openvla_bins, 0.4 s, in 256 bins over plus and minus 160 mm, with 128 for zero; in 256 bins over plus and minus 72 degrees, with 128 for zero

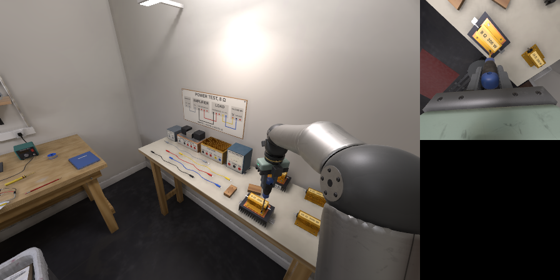R 235 181 638, 0 89 46, 98 -8 16, 31. Base. Camera 684, 0 -88 -47

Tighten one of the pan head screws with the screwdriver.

129 129 129 128 145 137 50 128 128 128
